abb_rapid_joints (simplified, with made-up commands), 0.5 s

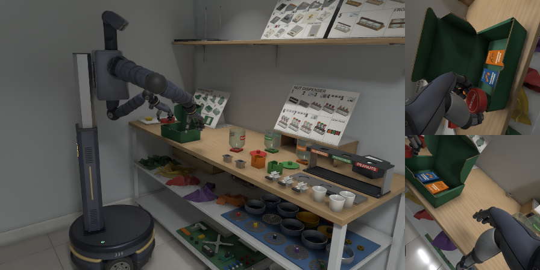R joints 65 75 -92 117 70 -32 15, 447 -252 908, -8 11 -99, 83 56 0, 96, tips 15 -12 123, 21 106 124, 4 106 126, -12 107 122, -28 103 103. L joints -1 10 -41 130 -30 -96 10, 388 122 895, 10 42 -90, -97 23 0, 50, tips 15 -14 124, 21 -80 125, 3 -79 125, -12 -73 122, -27 -75 109. Torso joints 756. Base. Camera -178 -1884 1354, 38 89 -26, 92 -39 2
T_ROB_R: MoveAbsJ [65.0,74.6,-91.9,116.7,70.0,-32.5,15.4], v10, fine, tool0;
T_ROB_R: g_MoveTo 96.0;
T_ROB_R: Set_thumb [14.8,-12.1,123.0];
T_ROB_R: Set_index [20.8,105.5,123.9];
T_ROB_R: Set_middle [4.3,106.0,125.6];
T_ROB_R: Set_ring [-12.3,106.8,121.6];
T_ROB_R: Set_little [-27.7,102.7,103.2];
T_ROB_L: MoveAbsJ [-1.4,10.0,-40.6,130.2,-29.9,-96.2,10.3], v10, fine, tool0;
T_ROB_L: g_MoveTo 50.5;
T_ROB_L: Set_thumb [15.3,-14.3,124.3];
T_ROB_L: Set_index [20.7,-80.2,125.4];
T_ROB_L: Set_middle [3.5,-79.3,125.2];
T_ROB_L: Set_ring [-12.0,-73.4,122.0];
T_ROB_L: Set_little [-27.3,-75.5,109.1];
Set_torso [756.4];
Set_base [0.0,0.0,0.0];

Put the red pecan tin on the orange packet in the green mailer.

T_ROB_R: MoveAbsJ [65.1,74.5,-91.9,116.7,70.0,-32.6,15.4], v10, fine, tool0;
T_ROB_R: Set_thumb [14.9,-12.1,123.2];
T_ROB_R: Set_index [20.7,105.5,124.0];
T_ROB_R: Set_middle [4.4,106.3,125.5];
T_ROB_R: Set_ring [-12.2,106.7,121.6];
T_ROB_R: Set_little [-28.0,104.7,102.6];
T_ROB_L: MoveAbsJ [12.4,-1.3,-45.1,110.3,-29.6,-95.7,14.2], v300, fine, tool0;
T_ROB_L: g_MoveTo 35.6;
T_ROB_L: Set_thumb [16.2,-31.5,122.1];
T_ROB_L: Set_index [20.2,-68.8,124.2];
T_ROB_L: Set_middle [3.8,-73.2,124.1];
T_ROB_L: Set_ring [-12.1,-73.3,122.0];
T_ROB_L: Set_little [-27.3,-75.3,109.1];
Set_base [-0.1,0.0,0.0];
